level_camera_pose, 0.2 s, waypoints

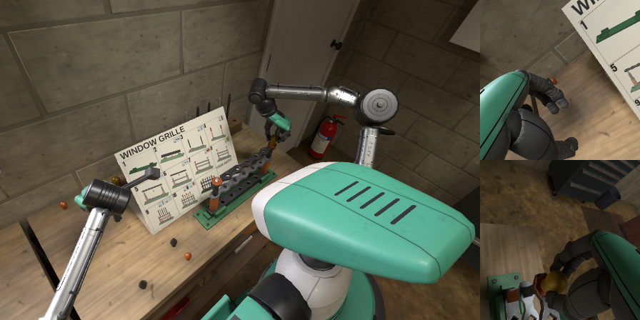R 214 591 707, 0 100 -2, 99 0 13, 20, tips 15 29 124, 24 65 125, 6 64 125, -10 43 56, -22 42 51. L -244 603 359, 0 100 2, 71 1 -71, 39, tips 15 -20 124, 24 -74 126, 7 -74 125, -10 -40 66, -21 -39 59. Base. Camera 815, 11 71 69, 99 -15 0
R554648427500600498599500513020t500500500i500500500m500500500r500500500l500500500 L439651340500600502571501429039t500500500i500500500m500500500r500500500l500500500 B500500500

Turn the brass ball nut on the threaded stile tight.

R554647427500600498600500502006t502509498i499495498m500495499 Li500499500r500500499l500500499
